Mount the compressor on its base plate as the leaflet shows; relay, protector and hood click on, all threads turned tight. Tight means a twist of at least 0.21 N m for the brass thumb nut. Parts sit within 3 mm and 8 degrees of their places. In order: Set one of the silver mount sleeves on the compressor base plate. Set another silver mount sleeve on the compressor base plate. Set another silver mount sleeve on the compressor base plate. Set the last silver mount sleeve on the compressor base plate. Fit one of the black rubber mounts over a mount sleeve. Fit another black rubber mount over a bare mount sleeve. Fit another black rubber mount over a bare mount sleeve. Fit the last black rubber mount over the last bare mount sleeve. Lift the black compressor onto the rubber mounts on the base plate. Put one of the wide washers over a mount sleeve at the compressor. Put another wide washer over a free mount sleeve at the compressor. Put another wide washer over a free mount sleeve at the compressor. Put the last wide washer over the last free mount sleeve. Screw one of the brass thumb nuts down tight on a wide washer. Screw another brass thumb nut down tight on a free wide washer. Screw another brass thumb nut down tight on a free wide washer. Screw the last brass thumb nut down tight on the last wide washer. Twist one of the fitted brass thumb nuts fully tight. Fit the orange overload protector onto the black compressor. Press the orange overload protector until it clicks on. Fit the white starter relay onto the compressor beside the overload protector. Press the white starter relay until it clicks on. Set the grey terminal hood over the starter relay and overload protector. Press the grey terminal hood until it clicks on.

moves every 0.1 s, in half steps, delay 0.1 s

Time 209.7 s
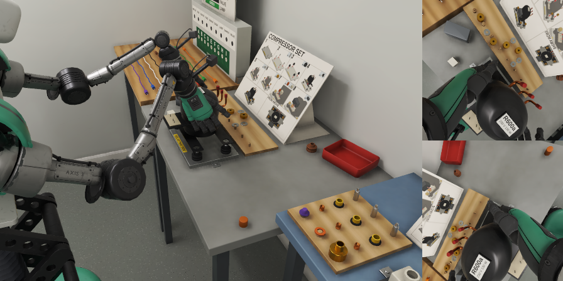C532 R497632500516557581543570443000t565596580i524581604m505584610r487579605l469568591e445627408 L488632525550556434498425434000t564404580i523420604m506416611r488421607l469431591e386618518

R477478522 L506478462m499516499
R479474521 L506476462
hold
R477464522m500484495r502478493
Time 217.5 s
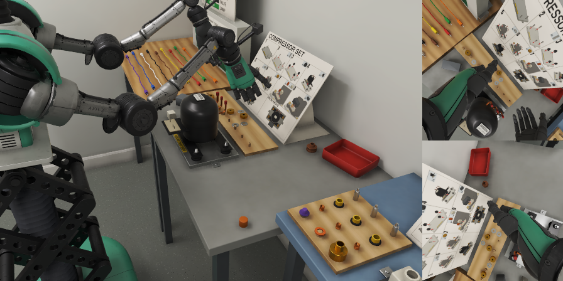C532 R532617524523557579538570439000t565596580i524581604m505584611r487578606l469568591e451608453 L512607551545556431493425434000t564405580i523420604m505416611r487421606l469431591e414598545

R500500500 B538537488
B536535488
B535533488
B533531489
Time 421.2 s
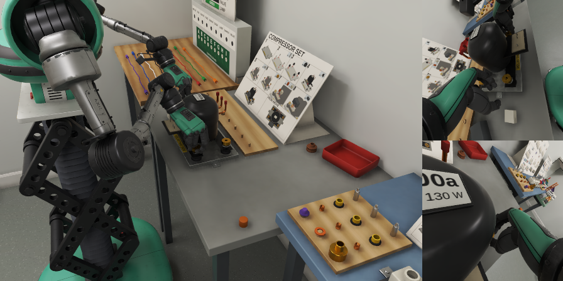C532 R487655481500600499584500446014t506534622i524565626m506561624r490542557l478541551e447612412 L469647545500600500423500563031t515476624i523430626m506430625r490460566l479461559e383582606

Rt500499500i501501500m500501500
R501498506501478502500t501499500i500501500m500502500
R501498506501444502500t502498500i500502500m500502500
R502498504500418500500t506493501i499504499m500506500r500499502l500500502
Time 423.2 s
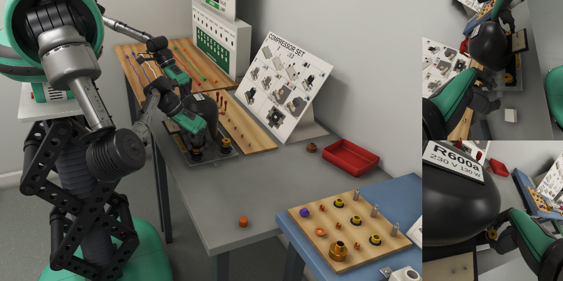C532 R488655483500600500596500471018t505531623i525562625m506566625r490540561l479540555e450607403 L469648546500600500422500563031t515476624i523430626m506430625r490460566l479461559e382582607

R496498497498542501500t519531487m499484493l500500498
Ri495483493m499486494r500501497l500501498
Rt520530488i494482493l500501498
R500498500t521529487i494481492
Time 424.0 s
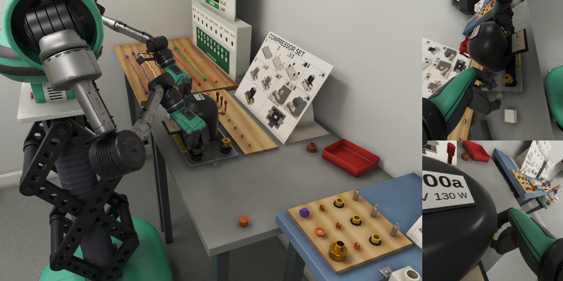C532 R488655482500600500586500449019t505531623i527564626m505564625r490540558l478540552e448612412 L469647546500600500422500563031t515476624i523430626m506430625r490460566l479461559e383582607

R498500501500480500500t500499500i500502500m500502500
R501500502500446500500t500498500i500503500m500503500
R500500500500420500500t505493501i499505500m501506500r500500502l501500502
R500498500500412500500t507494501i498504500m501506500r500500504l501498503
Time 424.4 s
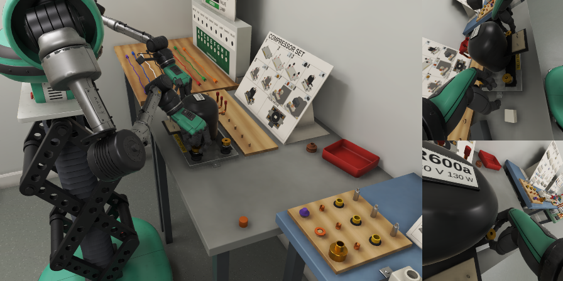C532 R488655482500600500596500473024t505529623i527567626m506568625r490541558l478540552e449609407 L469647546500600500422500563031t515476624i523430626m506430625r490460566l479461559e383582607

R497498499500410500500t507496501m501503500l500499505e524424420
R498498501501410502500t505499501i498500500m500499501
R500500500501426502500t504505501i499493500m500496501r499500504l500500504
R500498500503456501500m500495500
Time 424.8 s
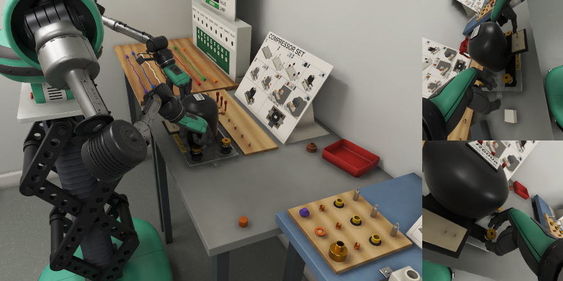C532 R487655482500600499594501535032t513524624i524570626m506571625r490541562l478539557e453595391 L469647546500600500422500563031t515476624i523430626m506430625r490460566l479461559e383582607

R500500500502482499500t501506500i500493500m500494500r500500503
R500500500502494499500t501506500i500498500m500494500
Rt501506498i499495499m500497499
Rt502519493i498490496m500492496r500500498l501501498
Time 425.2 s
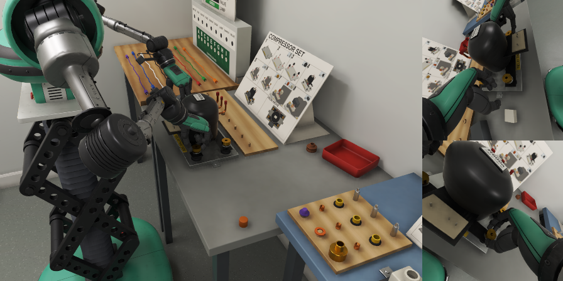C532 R487655482500600500588500547022t515528625i524564626m506567626r490540566l478539560e454589387 L469647546500600500422500563031t515476624i523430626m506430625r490460566l479461559e383582607

R500500500500522500500t502525490i498486495m499489494r500500497
R502500499500560500500t502524492l501500497
R502498499500588500500t503524492m499488496r500500497l501500497e484574563
R503498496498598501500t506527490i497487496m499486495r500500497
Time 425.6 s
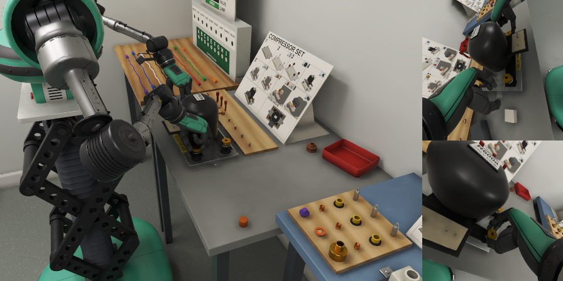C532 R487655483500600501599500514019t510530624i525561625m506568625r490540563l479539556e452598394 L469647546500600500422500563031t515476624i523430626m506430625r490460566l479461559e383582607

R502498495498600501500t510530488i496486495m499484493r500500497l500500498
R502498495498602501500t513532487i496485495m500482493r500500497l500500498
R500498491497580499500t517531487m500481492l500500498e484546578
R497498490496542500500t520531487i496488495r500501497l500501498
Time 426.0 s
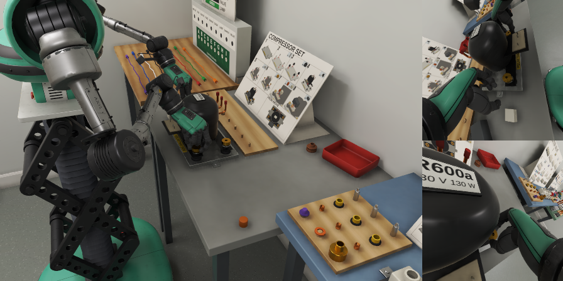C532 R488655484500600501589501455016t503532622i526558625m506568625r490540559l479539554e448610408 L470648546500600500422500563031t515476624i523430626m506430625r490460566l479461559e382582607

R497498490496514502500t522531487m498480491l500501498
Rt524531487i495488495
Rr499501499l500501499
R497498488498500501500t513516496i497494498m500489496r500501500
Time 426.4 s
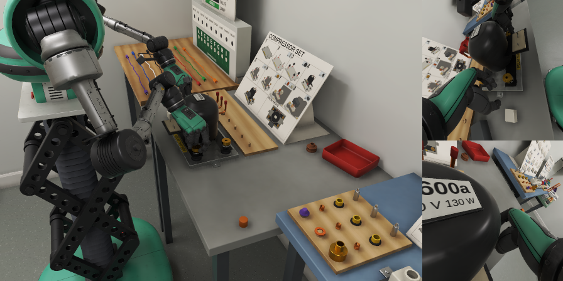C532 R488655484500600501585500447015t503533622i526558625m505568626r491541557l479540552e447613413 L470648546500600500422500563031t515476624i523430626m506430625r490460566l479461559e383582607

R497498488498494501500t499500500i500499500m501500500r500500501l500500501
R497500488498494501500t500499500i500501500m501501500r500499501
R497500490498496501500t500499500i499502500m501501500
R500488491t501501500i499500500m500499500
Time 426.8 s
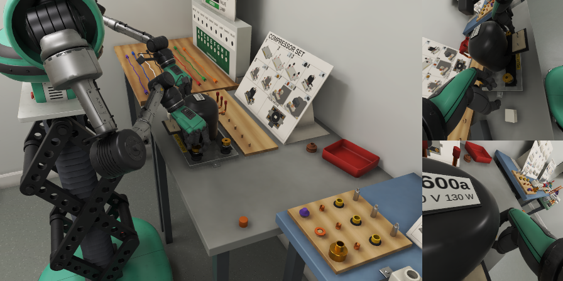C532 R488655484500600500587500450018t502531623i528559625m507570626r490541558l478541552e448612412 L470648546500600500422500563031t515476624i523430626m506430625r490460566l479461559e383582607

R505466493t501500500i499500500m500500499
R509458500500490500500t503492500i499506499m500506500r500500501l500499501
R511472504500476500500t507491501i498510499m500506500r500500502l501498503
R512488506500464500500t509493501i498509500m500502500r500501504l501498503
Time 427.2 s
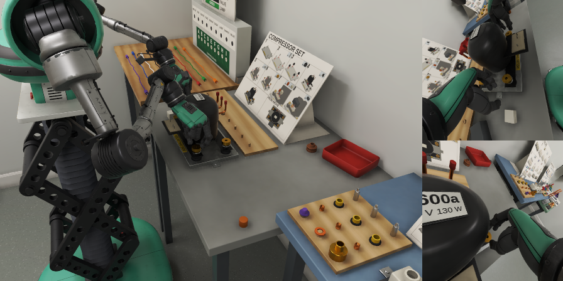C532 R489649482500600500589500454026t504527623i527564625m507573626r490541558l478540553e449611411 L469647545500600500423500563031t515476624i523430626m506430625r490460566l479461559e383582606

R512494506500460500500t508497501i498504500m500498499r500500504l501500505
R511496504500460500500i498501501m500496500r500500504l500501503
R513496505500460500500t503500501r500500502l500500503e516470464
R514496507500460500500r500500502l500500502e517468465
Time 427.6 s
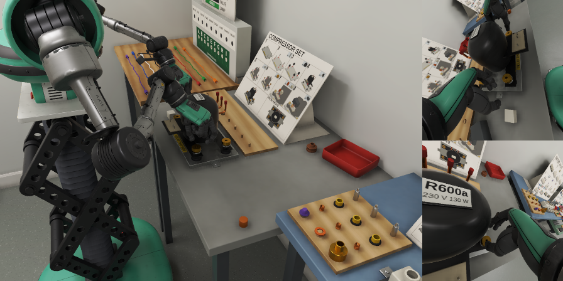C532 R491648484500600499598500480034t513522624i524571625m507572625r490541563l479539558e452607405 L469647546500600500422500563031t515476624i523430626m506430625r490460566l479461559e383582607

R516498506500460500500r500500502e515468466
R514498507503460501500
R516498506503460501500
R515498504500460500500
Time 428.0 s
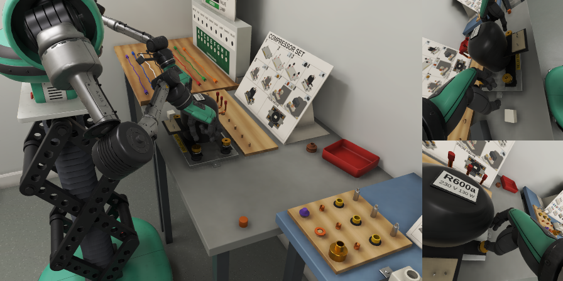C532 R494647485500600500600500509033t515523625i524570626m507571626r490541565l479539560e455600399 L469648546500600500422500563031t515476624i523430626m506430625r490460566l479461559e383582607

R515500504500462500500
R516500506500462500500
R516498506502460499500
R514498507502460499500
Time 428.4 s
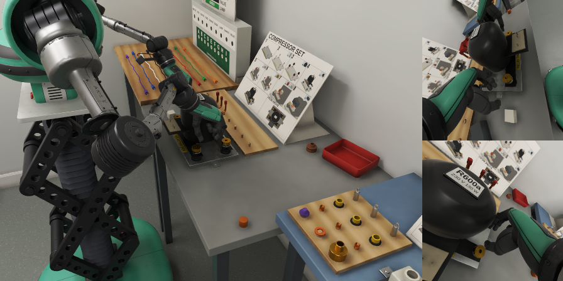C532 R498647486500600499593501537033t515523625i524570626m507571626r490541566l479539560e457594394 L469647546500600500422500563031t515476624i523430626m506430625r490460566l479461559e383582607

R516498506500460500500
R516500506500460500500
R516498506500460500500
R513498505501462502500
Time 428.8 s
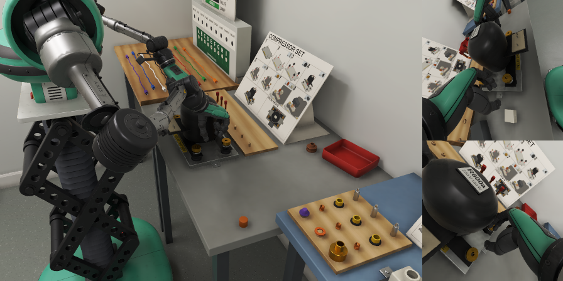C532 R501647487500600499579500562033t515523625i524570626m507571626r490541566l479539560e459589390 L469647546500600500422500563031t515476624i523430626m506430625r490460566l479461559e383582607

R516498506501462502500
R516500506502460499500
R516500506502460499500
R515500504500460500500
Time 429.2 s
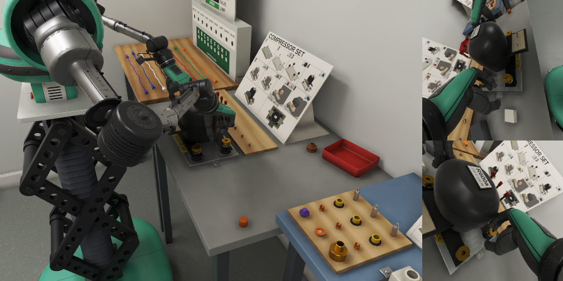C532 R504647489500600500558500581033t515523625i524570626m507571626r490541566l479539560e462585390 L469647546500600500422500563031t515476624i523430626m506430625r490460566l479461559e383582607

R516498506500460500500
R514498507500460500500
R514498507500460500500
R514498507500460500500
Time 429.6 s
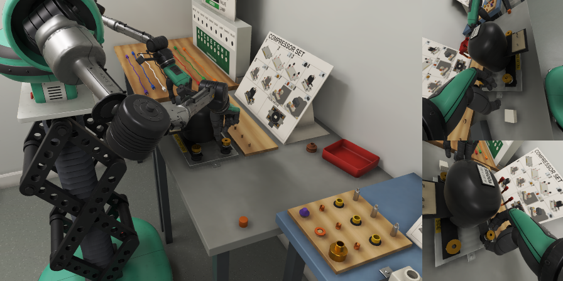C532 R508647490500600500533500594033t515523625i524570626m507571626r490541566l479539560e466582391 L469647546500600500422500563031t515476624i523430626m506430625r490460566l479461559e383582607

R516498506500460500500
R515498504500464500500
R511500504500470500500
R507500501500480500500
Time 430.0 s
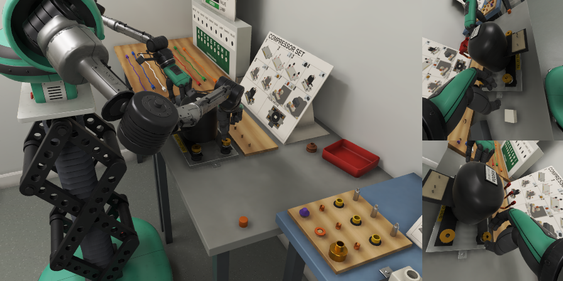C532 R511646491500600500507500600033t515523625i524570626m507571626r490541566l479539560e469583396 L469647546500600500422500563031t515476624i523430626m506430625r490460566l479461559e383582607

hold
R500498500
hold
hold
hold
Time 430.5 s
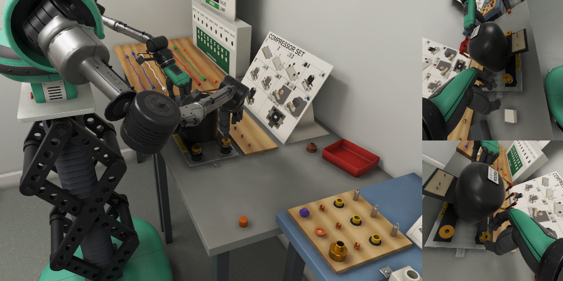C532 R511646491500600500501500600033t515523625i524570626m507571626r490541566l479539560e470583397 L469647546500600500422500563031t515476624i523430626m506430625r490460566l479461559e383582607

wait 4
R501500502
hold
hold
hold
R502516499
R504534500
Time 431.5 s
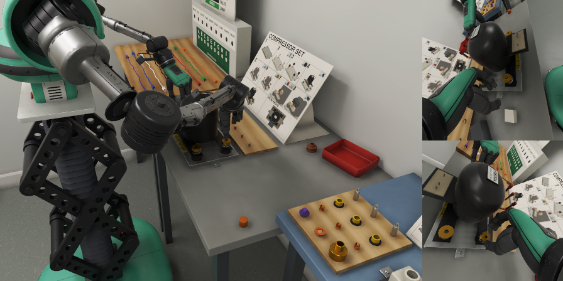C532 R511646491500600500501500600033t515523625i524570626m507571626r490541566l479539560e470583398 L469647546500600500422500563031t515476624i523430626m506430625r490460566l479461559e383582607

R503542501
R500536500t500504500i500496500m500496500e501508506
R499522498t500506500i500494500m500494500
Rt500506500i500494500m500494500
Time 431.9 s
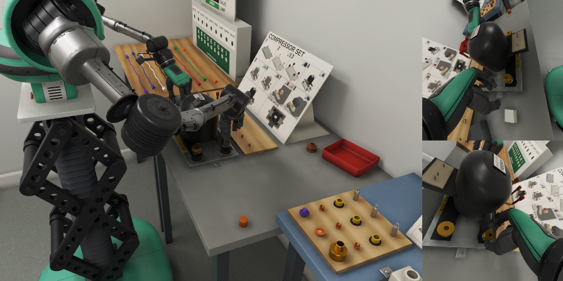C532 R512654491500600500501500600031t515524625i524570626m507570626r490541566l479539560e470586399 L469647546500600500422500563031t515476624i523430626m506430625r490460566l479461559e383582607

Rt500501500i500494500m500494500
Rt500502499i500498499m500499499
Rt501515496i499493498m499494497r500500499l500500499
R500500500500506500500t503528490i498488495m499488494r500500497l501500497
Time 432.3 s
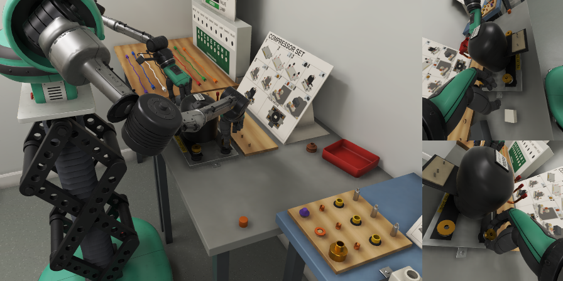C532 R512655491500600500501500600024t515526625i524565626m507565626r490541566l479539560e470586399 L469647546500600500422500563031t515476624i523430626m506430625r490460566l479461559e383582607

R498500501500538500500t504535486i497483494m499484493e484504485
R498498501500572500500t505534486r500500497e458528478
R501496502500592500500r500500497l501500497e439554485
R503496501499600498500t512533487m499484493
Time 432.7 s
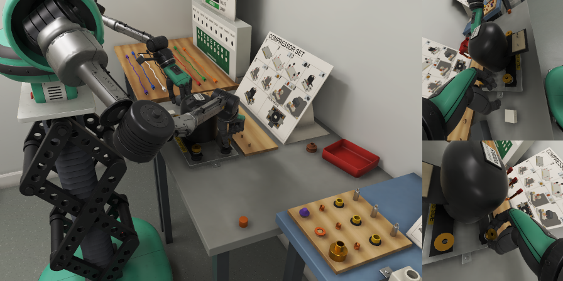C532 R512655491499600500533501594019t507529623i523562625m507565625r490541562l479539557e467588397 L469647546500600500422500563031t515476624i523430626m506430625r490460566l479461559e383582607

R506496499499602498500t516533486i498487495m499482492r500500497
R511496495501598497500t514532487r499500497l500500498
R513496494501568497500i498490496m497479490l500500498
R512496492498532496500t518532487i498491497m496477490r500501498l500501498
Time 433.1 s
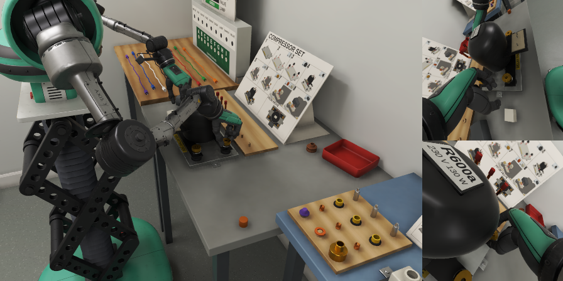C532 R511655492499600501584500554018t505530623i524558624m509568626r490540559l479539554e456600399 L469647546500600500422500563031t515476624i523430626m506430625r490460566l479461559e382582607

Rt520533487m498478490r500501498
hold
Rt518527490i497493497m500483493r500501499l500501499
R512496492497498499500t507510498i498497499m499493498r500500501l500501500
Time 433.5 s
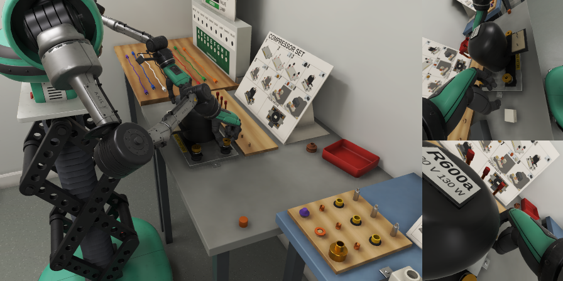C532 R511655492500600501587500549017t506530623i525558624m507567626r490541557l479540552e455602401 L469647546500600500422500563031t515476624i523430626m506430625r490460566l479461559e383582607

R510496493497492499500t499500500i499500500m499500500l500500501
Rt499499500i500501500m499501500l500499501
R510498493499494498500t500498500i500502500m499502500
R508500494498468501500t501498499i499501499m499502499
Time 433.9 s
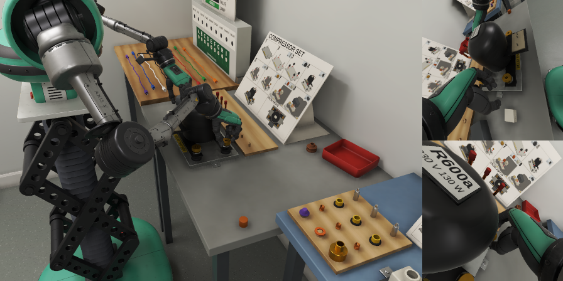C532 R512655492500600500585500552022t504528623i526562625m506568626r490541558l478540553e455601401 L469647546500600500422500563031t515476624i523430626m506430625r490460566l479461559e383582607

R501502497498434501500t502495500i499505500m500505500
R497502499498414501500t506496501i499507500m500503500r500500502l501499502
R497502499500408500500t507497501i499507500m501500500l501498503
R500498500503408501500t507500501r500499506l500499505
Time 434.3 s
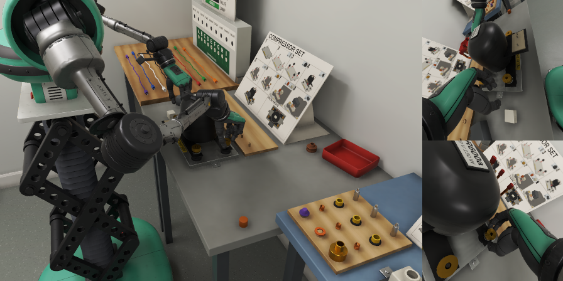C532 R512655491500600499553501585031t508523624i525568625m506572626r490541559l479539554e460595397 L470647546500600500422500563031t515476624i523430626m506430625r490460566l479461559e383582606

R502498499503412501500t505503501i499499501m501497500r500499507l500500505e532484520
R501498502503436501500t503505501m500494500
R499498503503466501500t502506500i500496500
R500498500500488500500t501501500i500494500m500494500
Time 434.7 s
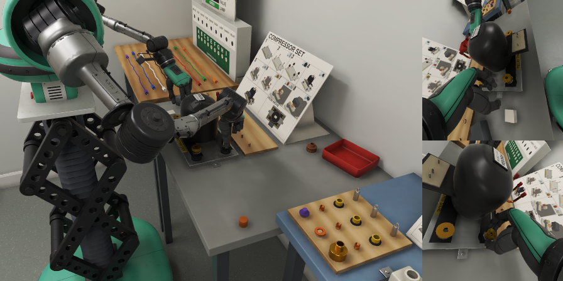C532 R512655491500600500504500600027t514525625i524568626m506567626r490540566l479539559e466590400 L470647546500600500422500563031t515476624i523430626m506430625r490460566l479461559e383582606

Ri500494500m500494500
Ri500495500m500499499
R500500500501504502500t501514496i499496498m500495497r500500499
R499500498500534500500t503527491i498491496m499490495r500500497l500501498
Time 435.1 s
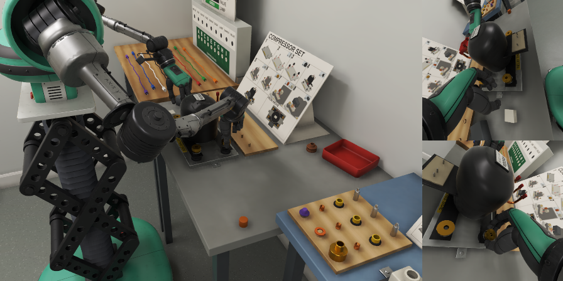C532 R512655491500600500501500600024t515525625i524564626m506564626r490540566l479539559e467590400 L469647546500600500422500563031t515476624i523430626m506430625r490460566l479461559e383582606

R499500498500570500500t504537485i497486494m499484493l501500497e471512476
R498498501500590500500t506534486i498485495r500500497l501501497e456530481
R500496500500594500500t510533487r500500497l501501498
R504496500499598498500t514533487m499481492l500500498
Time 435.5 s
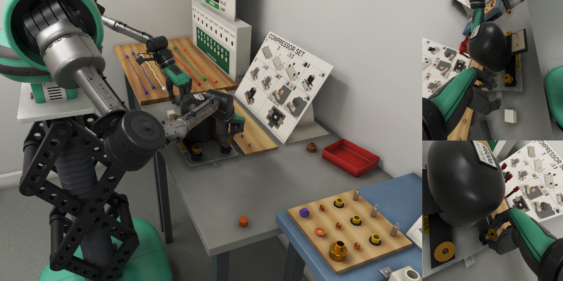C532 R511655491499600500547500588019t507529623i524561624m506566626r491540563l479540556e462593397 L469647546500600500422500563031t515476624i523430626m506430625r490460566l479461559e383582607

R508498498499600498500t513532487i497489496m499479490r500500497l500500498
R507496497501574497500
R509496496499536498500t517532487r500500497l500501498
Rt518532487i496487495m498481491l500501498
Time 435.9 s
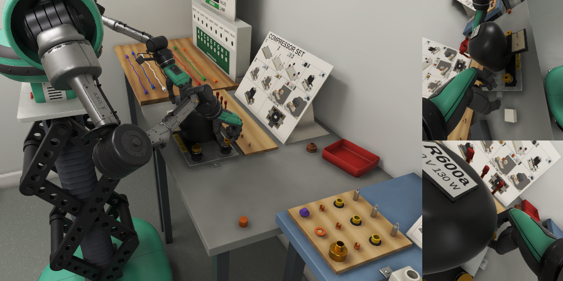C532 R512655491500600501587500549018t507530623i525562625m508564625r491540560l479540554e454603401 L469647546500600500422500563031t515476624i523430626m506430625r490460566l479461559e382582607

hold
R500498500t516530488i497487495m498485493r499501499l500500499
R500498500500498500500t508514496i499494498m499493497r500501500
R500498500500492500500t499500500i501500500m501500500r500500501l500500501
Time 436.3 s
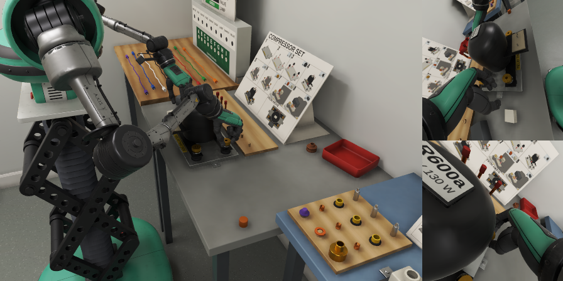C532 R512655491500600500587500549018t508529624i524562625m507563625r490540558l479541552e454603402 L469647546500600500422500563031t515476624i523430626m506430625r490460566l479461559e383582607

R500498500500492500500t500499500i500501500m501501500
Rt500499500i500502500m501502500
R498500501500474500500t500499500i499502500m500502500
R496500502498440501500t500497500i500504500m500504500
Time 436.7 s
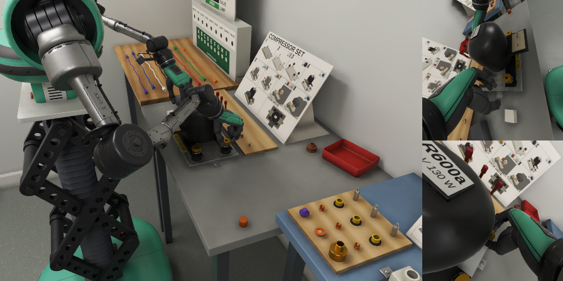C532 R512655491500600500584500554023t507527624i525565625m508565625r491540559l478541553e454602401 L469647546500600500422500563031t515476624i523430626m506430625r490460566l479461559e383582606

R498500501498416501500t504495500i500505500m499505500r500500502l501499502
R499500498501410502500t506497500i500503500r500500504l500499504
R501500497503410501500i499502500m499501500r500499504l500499504
R502500499503410501500t504502500i499500500m499499500r499500505l500499505
